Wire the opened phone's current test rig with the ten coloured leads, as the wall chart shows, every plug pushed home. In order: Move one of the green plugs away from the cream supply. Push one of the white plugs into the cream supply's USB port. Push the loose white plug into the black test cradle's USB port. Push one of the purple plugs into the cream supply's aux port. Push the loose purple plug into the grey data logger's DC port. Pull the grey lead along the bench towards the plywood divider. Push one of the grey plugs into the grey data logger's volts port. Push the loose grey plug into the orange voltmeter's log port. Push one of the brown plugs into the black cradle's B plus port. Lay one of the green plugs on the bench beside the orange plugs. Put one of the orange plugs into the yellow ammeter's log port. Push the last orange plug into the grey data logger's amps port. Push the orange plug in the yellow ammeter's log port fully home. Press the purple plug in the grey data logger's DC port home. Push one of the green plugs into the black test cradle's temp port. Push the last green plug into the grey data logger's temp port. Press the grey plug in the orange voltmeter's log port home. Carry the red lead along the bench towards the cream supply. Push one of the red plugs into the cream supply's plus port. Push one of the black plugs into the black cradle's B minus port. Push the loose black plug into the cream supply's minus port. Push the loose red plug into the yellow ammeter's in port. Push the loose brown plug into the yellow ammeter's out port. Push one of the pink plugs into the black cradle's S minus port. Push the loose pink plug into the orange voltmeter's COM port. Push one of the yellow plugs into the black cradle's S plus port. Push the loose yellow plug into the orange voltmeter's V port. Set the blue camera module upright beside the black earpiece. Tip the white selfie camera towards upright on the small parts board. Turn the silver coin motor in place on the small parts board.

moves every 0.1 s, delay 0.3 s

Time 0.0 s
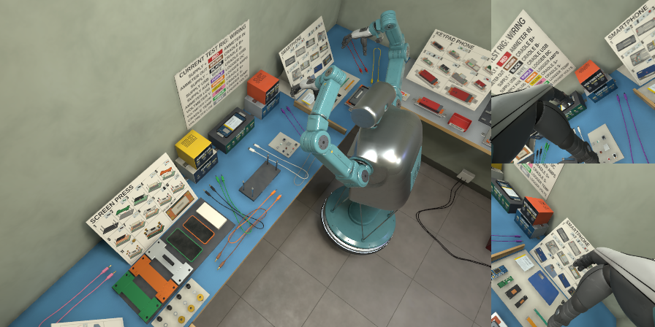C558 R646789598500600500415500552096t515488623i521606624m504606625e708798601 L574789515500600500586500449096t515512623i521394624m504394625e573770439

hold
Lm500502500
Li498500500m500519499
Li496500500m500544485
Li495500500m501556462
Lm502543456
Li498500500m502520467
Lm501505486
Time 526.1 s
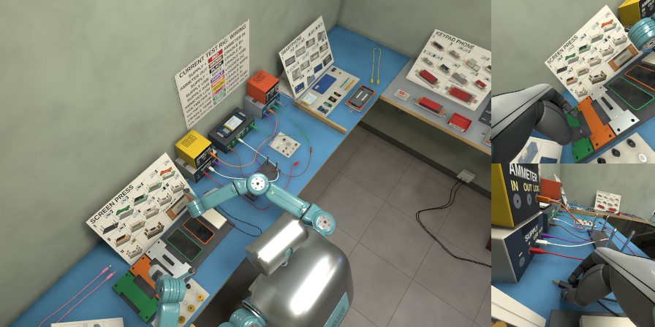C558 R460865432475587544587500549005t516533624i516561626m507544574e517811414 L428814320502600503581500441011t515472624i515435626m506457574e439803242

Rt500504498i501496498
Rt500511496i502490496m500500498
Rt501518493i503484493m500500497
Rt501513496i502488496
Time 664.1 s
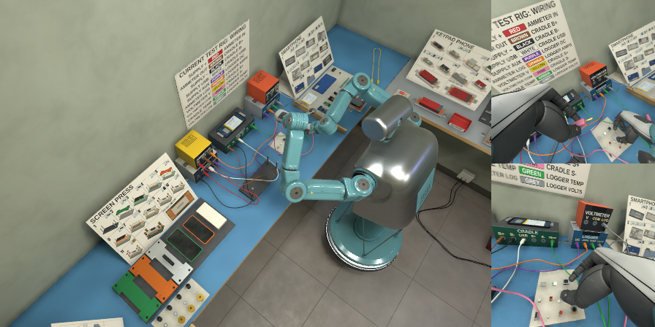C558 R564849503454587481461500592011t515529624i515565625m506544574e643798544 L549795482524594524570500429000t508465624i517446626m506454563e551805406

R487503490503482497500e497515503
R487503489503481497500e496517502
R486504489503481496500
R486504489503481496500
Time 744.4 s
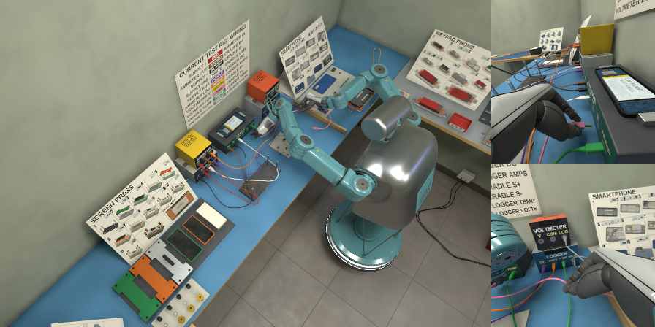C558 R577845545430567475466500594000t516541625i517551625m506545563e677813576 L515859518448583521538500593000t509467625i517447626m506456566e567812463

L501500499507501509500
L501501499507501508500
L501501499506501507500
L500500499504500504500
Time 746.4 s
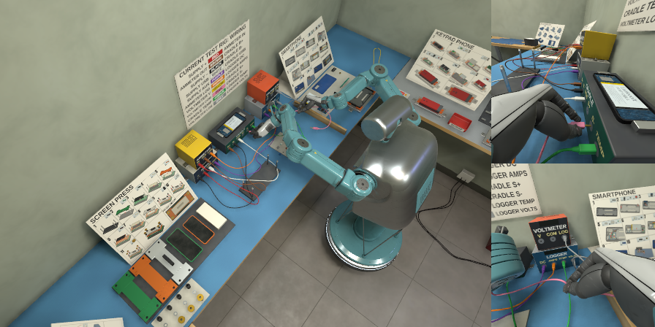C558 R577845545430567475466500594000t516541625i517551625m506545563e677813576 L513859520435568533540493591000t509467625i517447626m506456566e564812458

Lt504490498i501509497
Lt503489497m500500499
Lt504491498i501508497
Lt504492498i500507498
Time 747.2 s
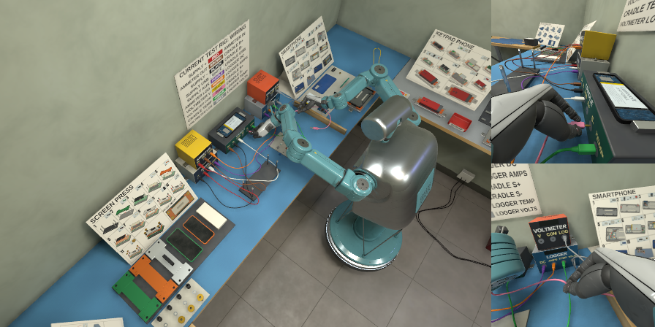C558 R577845545430567475466500594000t516541625i517551625m506545563e677813576 L512859520435568533540493591000t508466625i516447626m506456566e564812458

L496500503t504491498i502510497
L496501503t504490498i502511496m500500499
L496501503t503489497i502513495m500499498
Lt503488497i502513495m500500497
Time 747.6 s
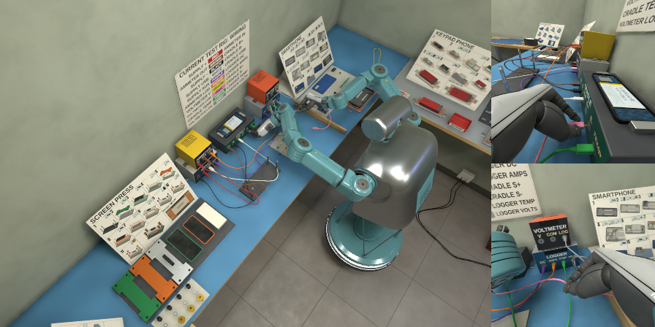C558 R577844545430567475466500594000t516541625i517551625m506545563e677813576 L512858520435569533540493591000t508466624i517447626m506456567e564812459

Lt503487497i502514495m500499497
hold
hold
L501501500t503490497i502511496
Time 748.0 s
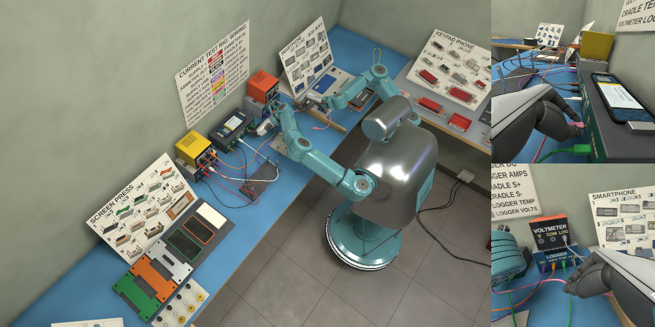C558 R577845545430567475466500594000t516541625i517551625m506545563e677813576 L511858521435569533540493591000t507466624i516447626m506455564e564813460

L502501499t502496499i501504499
Lt500500499i500499500
L501500500499501500500t500501500i500498500
L501500500498505499500t500501500i500498500
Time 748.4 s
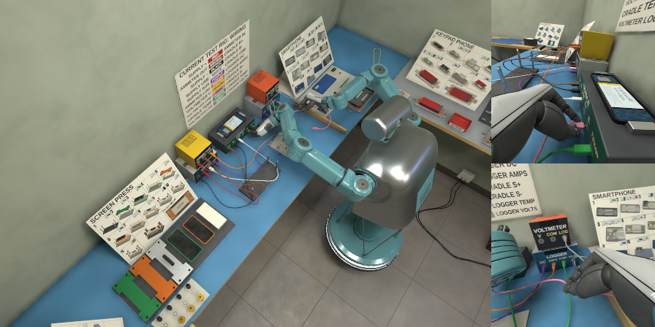C558 R577845545430567475466500594000t516541625i517551625m506545563e677813576 L511859521435568533540493591000t507467624i517448626m506455563e564812459

L502501500496510498500t500501500i499496500
L502501500495514497500t501503500i499492500m500501502
L503501500494515496500t505508499i498483498m500501505
L502501500494514497500t506505500i498482497m500500506
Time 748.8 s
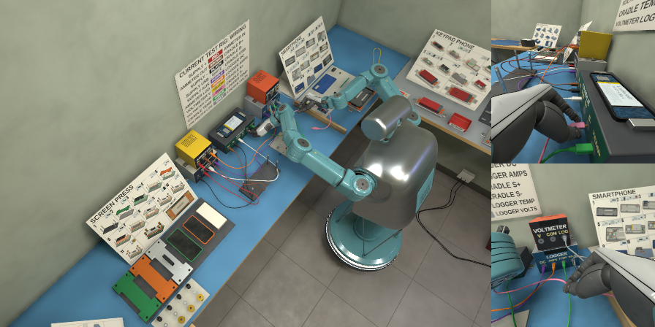C558 R577845545430567475466500594000t516541625i517551625m506545563e677813576 L512859520438570536546496589003t507469624i517447626m506455563e563811457

L501501500495512497500t506501500i498488497m500503505
Lt505498501i500499501m500502505
Lt504498500i500504501m500500505
L500500500500501500500t502499500i501505501
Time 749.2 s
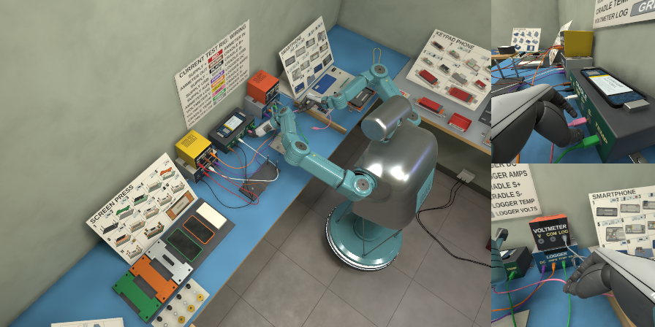C558 R577845545430567475466500594000t516541625i517551625m506545563e677813576 L513860521451577541564500577015t513473624i514429623m506457569e560809451

Lm500499502
Lm500500502
Lt500498500
Lt500496500i500503500
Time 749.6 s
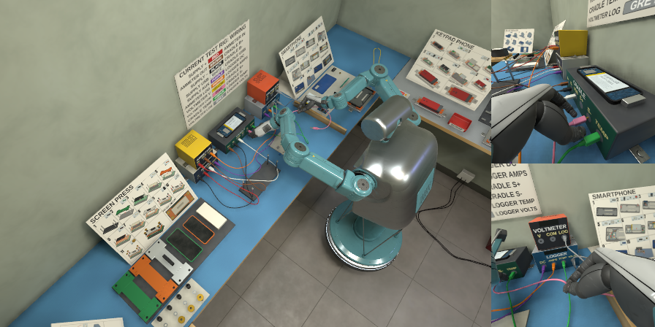C558 R577845545430567475466500594000t516541625i517551625m506545563e677813576 L513860521451577542565500576012t515472624i515434625m506456573e559809450

hold
Lt500496500
Lt500496500i500503500
Lt500496500
Lt500496500i500503500
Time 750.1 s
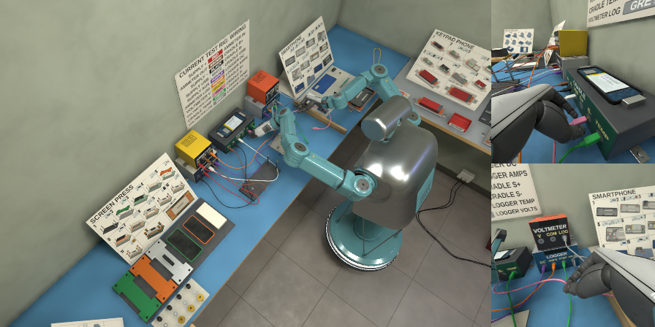C558 R577845545430567475466500594000t516541625i517551625m506545563e677813576 L513860521451577542565500576006t516468624i516437625m506457575e559809450

Lt499496500i500503500
Lt499496500i500503500
Lt500496499i500503499
Lt502487495i502513496m500500497
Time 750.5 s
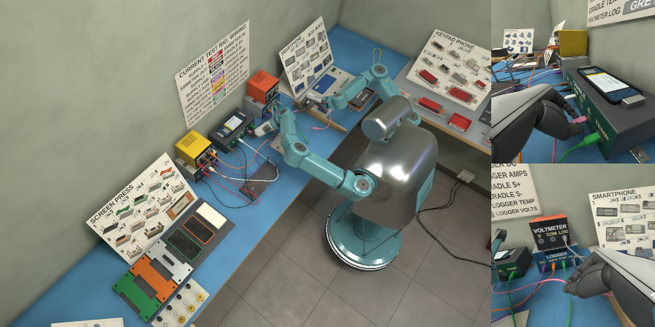C558 R577845545430567475466500594000t516541625i517551625m506545563e677813576 L513860521451577542565500576001t515464625i516439625m506457575e559809450

Lt503478490i504522491
Lt503475489i505524489m500500497
Li505525489m500500497
Lm500500497
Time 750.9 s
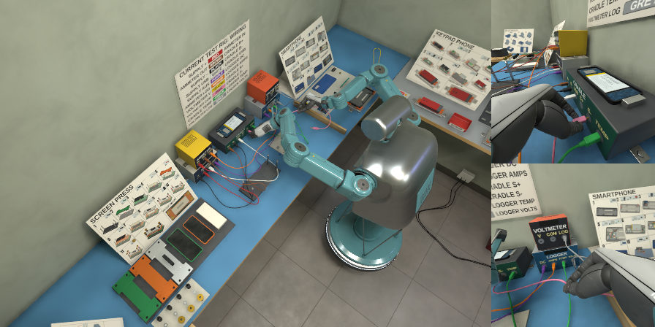C558 R577845545430567475466500594000t516541625i517551625m506545563e677813576 L513860521451577542565500576000t516461624i516441625m507457572e559809450

Lm500500497
Lm500500497
hold
Lm500500497
L499500502
L497500504m500500497
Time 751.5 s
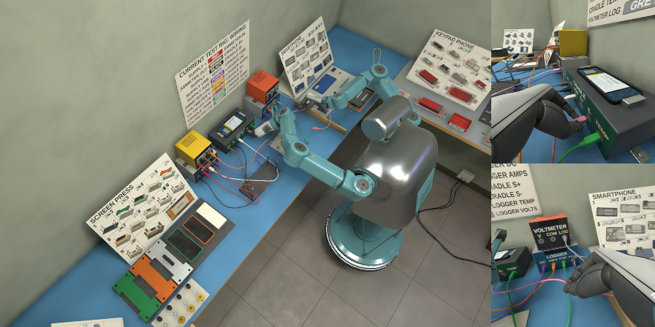C558 R577845545430567475466500594000t516541625i517551625m506545563e677813576 L513860521451577542565500576000t516461624i516441625m507456568e559809450

L495500506
L494500508
L493500509m500499498
L493501509
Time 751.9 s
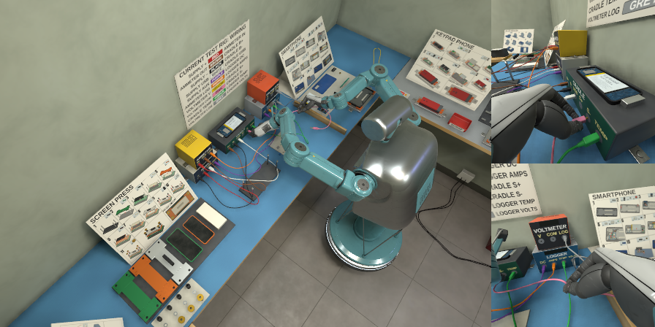C558 R577844544430567475466500594000t516541625i517551625m506545563e677813576 L513860521451577541565500576000t515461624i516441625m507456565e560809451

L494501507
hold
L498501504
Lt507477490
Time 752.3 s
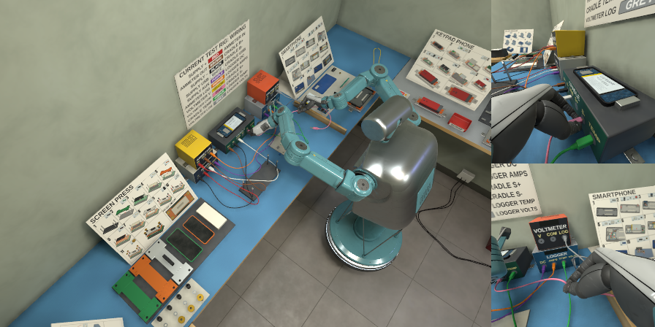C558 R577844544430567475466500594000t516541625i517551625m506545563e677813576 L511859523451577541564500577000t513460623i516441625m507455563e561810453

hold
L501501501t503488496i502513496
L503501497t499500500i500501500
R500501501 L504500495t499501500i500499500
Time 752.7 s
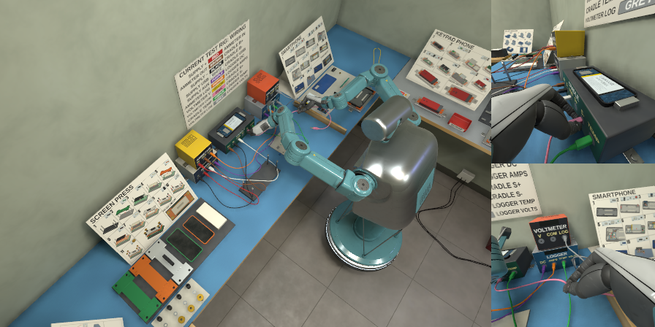C558 R577844544430567475466500594000t516541625i517551625m506545563e677813576 L511859523451577541564500576000t514460623i516441625m507455563e561810454

R500501500 L504500496t499501500i500499500
R500502500500501500500 L504496496t499501499i500498499
R499504500 L506490494t500502499i500498499
R499506500500501499500 L511483487498503500500t501509500i500495500m500501504
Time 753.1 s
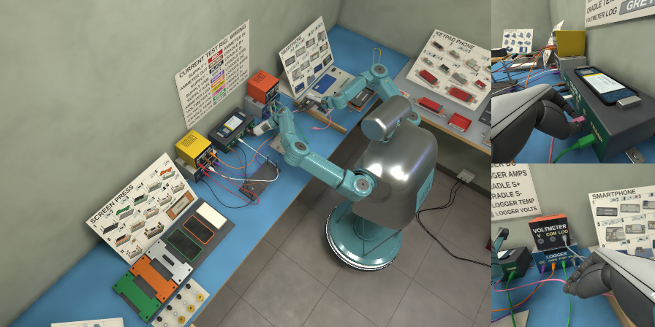C558 R577845545430567475466500594000t516541625i517551625m506545563e677814576 L512860522451577542565500576001t513463624i515438626m507455563e560809452

R499508500500501499500 L516477479496508500500
R498510499501502498500 L518475471493515499500i499499500m500501508
R498512500501503498500 L519475465489521498500t501503501i500501500
R497513500501503497500 L521474459487525498500i500501500
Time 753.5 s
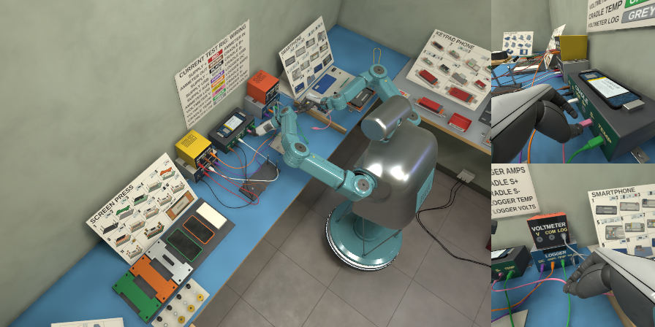C558 R577847545431568476468500595000t516541625i517551625m506545563e676815576 L516853517453578542569502572009t514469624i515434625m507456566e558803445

R497513500501503497500 L523472456485528498500m499500502
R497513500501503497500 L524471454484530498500m499500502
R498513500501503497500 L524470454484530498500e508488431
R497512500501503497500 L525470454484530497500m500500502e509500433
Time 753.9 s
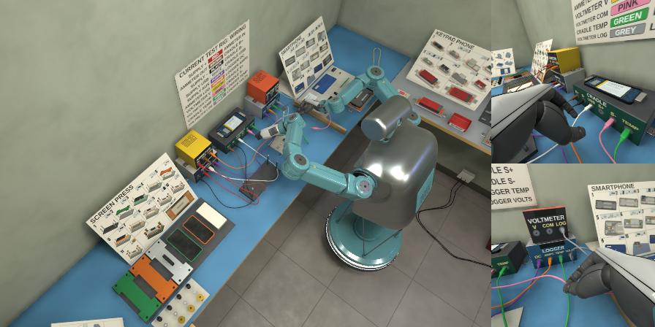C558 R575852545432571480471500596000t516541625i517551625m506545563e673816575 L526842500469586541589511544012t515472625i515434625m507457571e555794420

R498510500 L525471454484531497500m500500502e507517440
R498508500500502499500 L524471455484531498500e507523449
R499505501500501499500 L524471455484530498500e508522459
R499503500500501499500 L525471456485530498500e509518468
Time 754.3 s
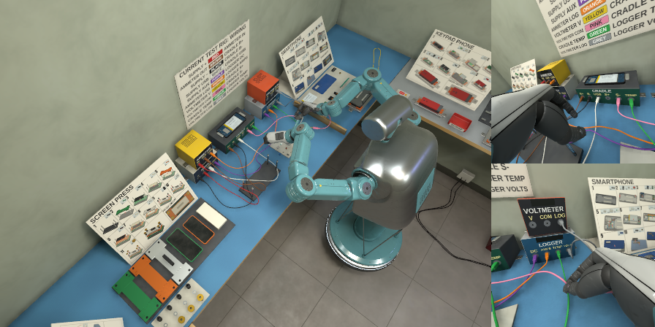C558 R575858545434573483475500597000t516541625i517551625m506545563e669818573 L537830480488594530599513498011t515472625i515434625m506457573e557795393

L524473458485529497500
L519478465487524498500
L514483475491517498500
L508490485494510499500
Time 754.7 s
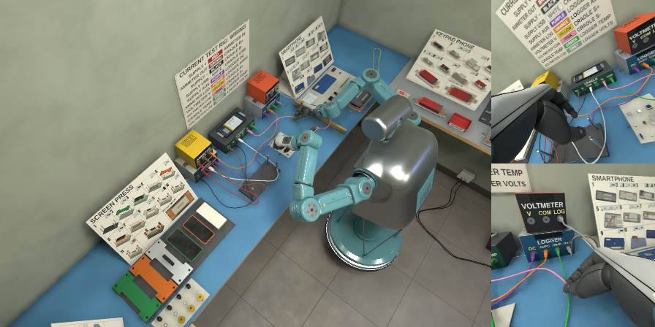C558 R574859545435574484477500597000t516541625i517551625m506545563e668818573 L549817459500600510587505451011t515472625i515434625m506457574e561802378

L503496494497505499500
L501499499
hold
hold
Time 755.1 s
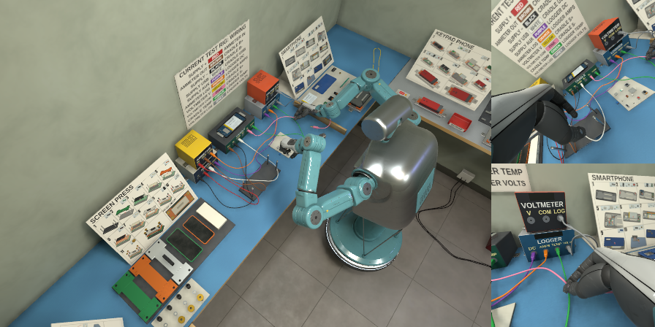C558 R574859545435574484477500597000t516541625i517551625m506545563e668818573 L552814454502600503580500440011t515472625i515434625m506457574e563803375

Rt500511496i502489496
Rt500501498i500499499m500499505
Rt500490499i499510500m500498508
Rt499487500i498517501m500500507
Rt499487500i498516500m500501504
Rt499492500i499509500m500501503
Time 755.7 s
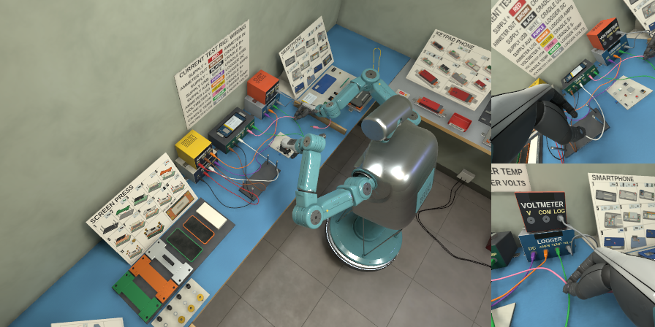C558 R574859545435574484477500597000t516536624i516556625m506543569e668818573 L552814454502600503580500440011t515472625i515434625m506457574e563803375

Rt500498500i500501500
Ri500499500
Rm500500501
hold
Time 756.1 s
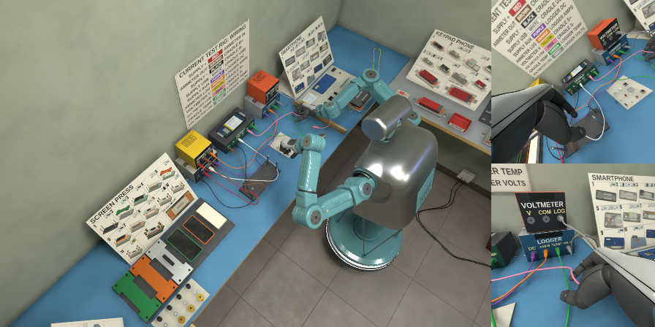C558 R574859545435574484477500597014t515527624i515567626m506544572e668818572 L552814454502600503580500440011t515472625i515434625m506457574e563803375

Rm500499501
hold
R501497500
R501493500m500500501
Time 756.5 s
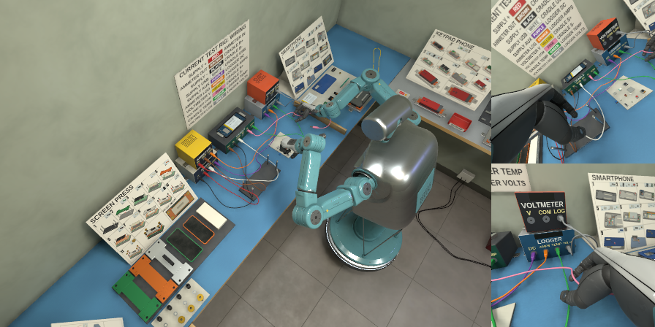C558 R574859545435574484477500597012t515527625i515566626m506544574e668818572 L552814454502600503580500440011t515472625i515434625m506457574e563803375

R502488500501501499500
R503483499
R505481498500502499500
R506483499500502499500
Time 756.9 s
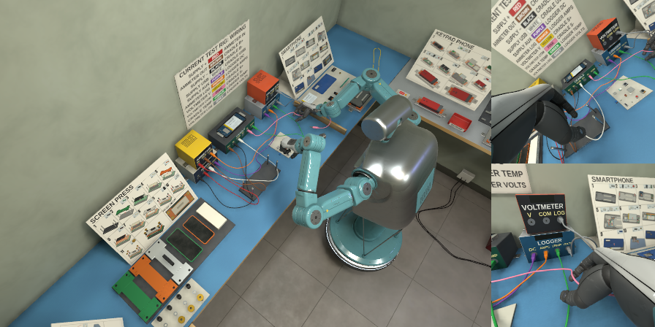C558 R575857545435575485477500597012t515527625i515566626m506543574e668817572 L552814454502600503580500440011t515472625i515434625m506457574e563803375

R508486498500502499500
R513490496500504499500
R521492495500505499500
R528493494500506499500
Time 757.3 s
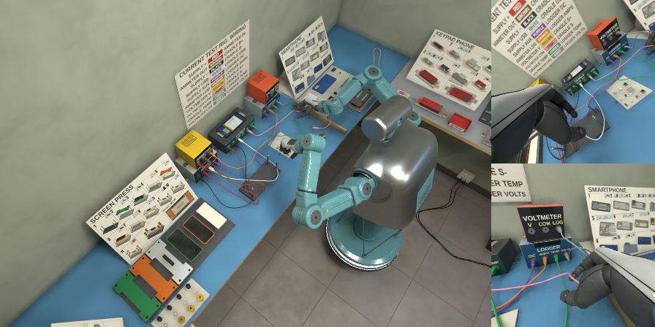C558 R577850544436576487480500598012t515527625i515566626m506543574e669813572 L552814454502600503580500440011t515472625i515434625m506457574e563803375

R533494493500507499500
R535495492500508499500e506490501
R535495492501508499500e505490501
R533496493501507499500e505485499
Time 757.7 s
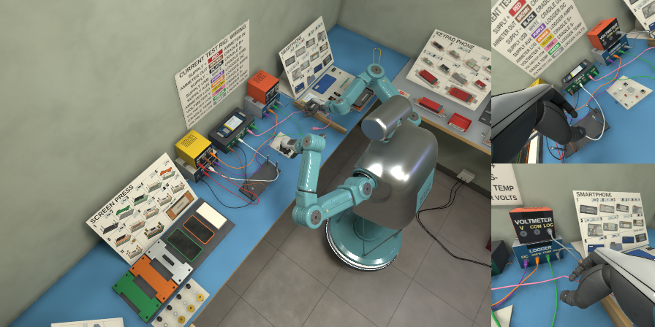C558 R588846542435576492488500599012t515527625i515566626m506543574e671810573 L552814454502600503580500440011t515472625i515434625m506457574e563803375

R527497494500506499500e505480497
R519498495500504499500e503482496
R511499497500502499500e502488497
R505501499
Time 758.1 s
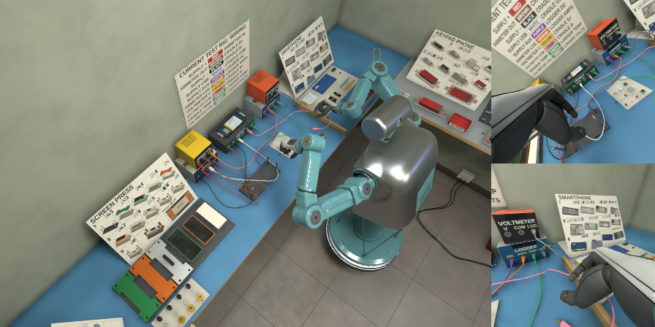C558 R603844539435576500499500600012t515527625i515566626m506543574e674804573 L552813454502600503580500440011t515472625i515434625m506457574e563803375

hold
hold
hold
hold
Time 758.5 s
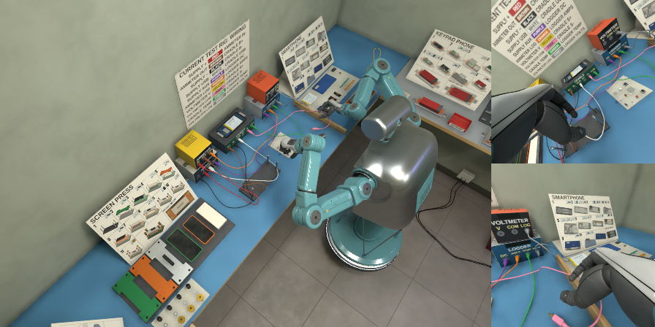C558 R605844539436577500500500600012t515527625i515566626m506543574e674801572 L552814454502600503580500440011t515472625i515434625m506457574e563803375

hold
R499500499
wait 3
R500506497500502500500t500501500i500499500e495495497
R499514493500503500500e488491492
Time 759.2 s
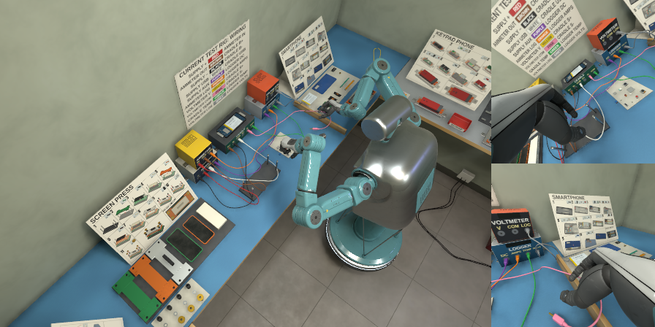C558 R605844538436577500500500600012t515527625i515566626m506543574e674801572 L552814454502600503580500440011t515472625i515434625m506457574e563803375

R498522488500505500500e477489484
R498529485500507500500e469490479
R498530486500507500500e468491475
R498528488500506500500e472493477
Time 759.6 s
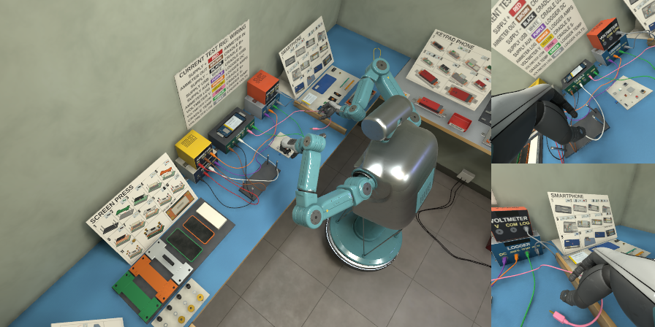C558 R604848536436577502503500600011t515528625i515566626m506543574e669798568 L552814454502600503580500440011t515472625i515434625m506457574e563803375

R498522492500504500500e479498482
R498518496
R498513499
R498510500
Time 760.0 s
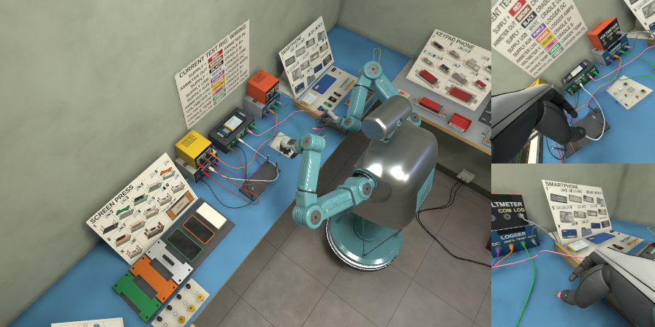C558 R603860531436576508512500599011t515528625i515566626m506543574e657795559 L552814454502600503580500440011t515472625i515434625m506457574e563803375

R498506500
hold
hold
hold
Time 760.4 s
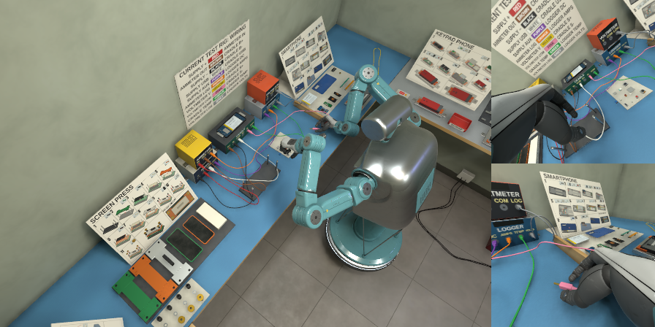C558 R602866531436577508513500599011t515528625i515566626m506543574e655798558 L552814454502600503580500440011t515472625i515434625m506457574e563803375

hold
Rt499503500i500496500
Rt499505500i500494500
hold
Rt500506500i501494500
Rt500506500i501494500
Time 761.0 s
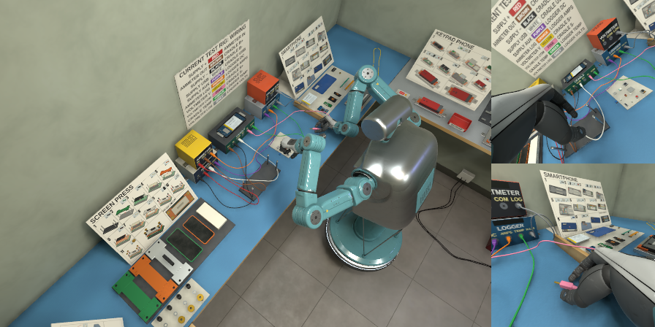C558 R602866531436577508513500599006t516531625i515562626m506543575e655798558 L552814454502600503580500440011t515472625i515434625m506457574e563803375

Rt499506500i501494500
Rt499502499i500497499
Rt500512495i502488495m500500498
Rt501522491i504479490m500500497
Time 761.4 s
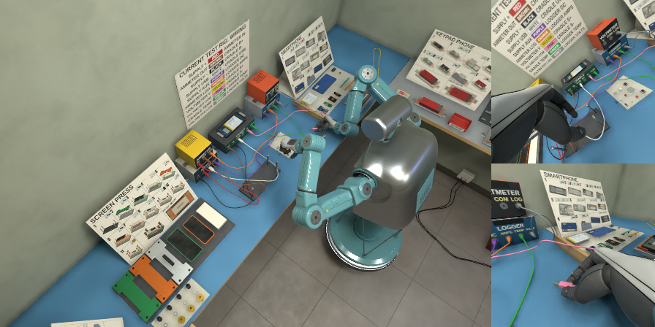C558 R602866531436577508513500599001t516534625i516558626m506543575e655798558 L552814454502600503580500440011t515472625i515434625m506457574e563803375

Ri504480491
Rt500513496i502489496m500500497
Rm500500497
Rt501513496m500500497
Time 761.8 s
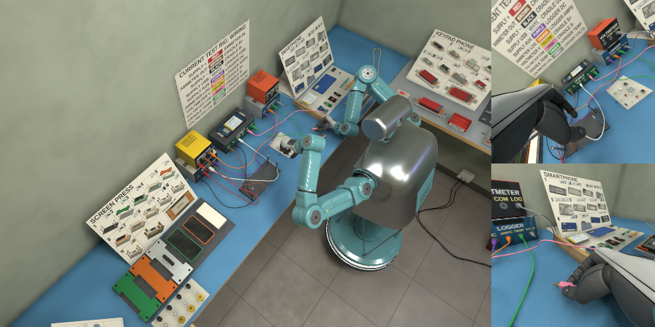C558 R602866531436577508513500599000t516536624i516556625m506544572e655798558 L552814454502600503580500440011t515472625i515434625m506457574e563803375

Ri502488496m500500497
hold
R500498500m500500497
R500494501500501500500
R500489502t501512496m500500497
R499486502
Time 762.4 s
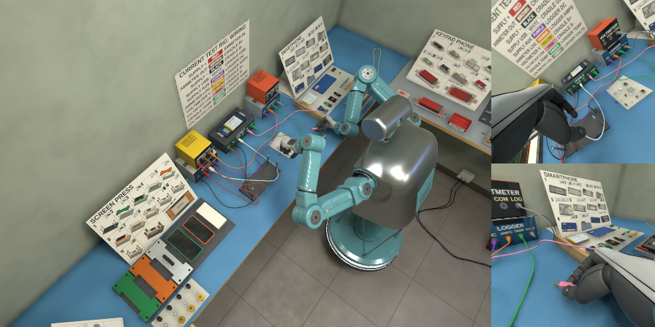C558 R602866531436577508513500599000t516536624i516557626m507544567e655798558 L552814454502600503580500440011t515472625i515434625m506457574e563803375

R499484502500501500500m500500497
R499482503e509481496
R498478506500502500500e512475495
R497474509500504501500e514477497
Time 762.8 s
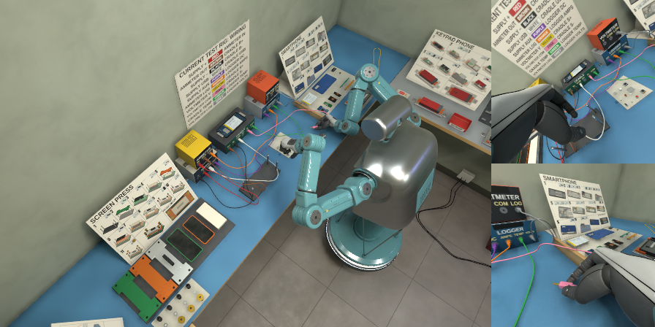C558 R602861531436577509514500599000t516536624i516556626m507544565e657795559 L552814454502600503580500440011t515472625i515434625m506457574e563803375

R497473512500505501500e515483500
R496473513500504501500
R495474513500504501500
R495476513501505501500
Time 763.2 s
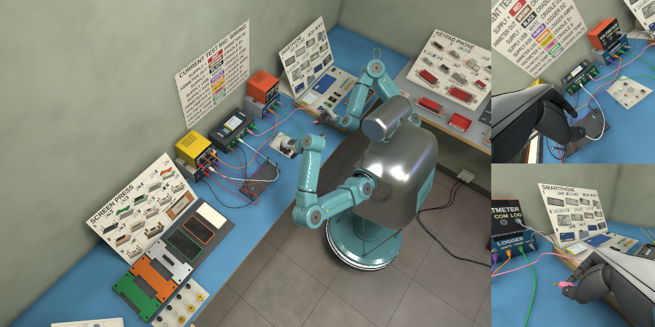C558 R601850535436576512519500598000t516536624i516556626m507544563e663786557 L552814454502600503580500440011t515472625i515434625m506457574e563803375

R494476513501506501500
R493476513500506501500
R493477513500506501500
R493480512501505501500
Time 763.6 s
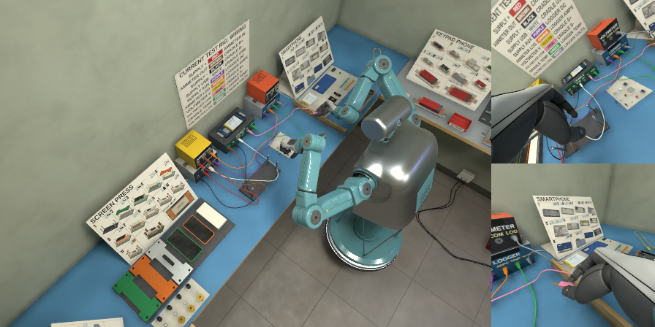C558 R599839541436575517526500596000t516536624i516556626m507544563e667782558 L552814454502600503580500440011t515472625i515434625m506457574e563803375

R494485510501504501500
R496490507500503500500
R498495503500502500500
hold
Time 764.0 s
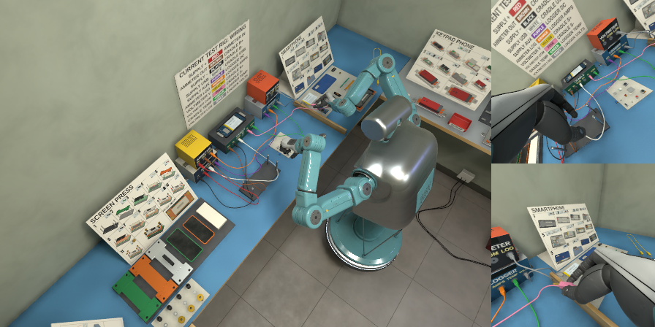C558 R596831546437574522533500594000t516536624i516556626m507544563e669780557 L552814454502600503580500440011t515472625i515434625m506457574e563803375

R500500500
hold
hold
hold
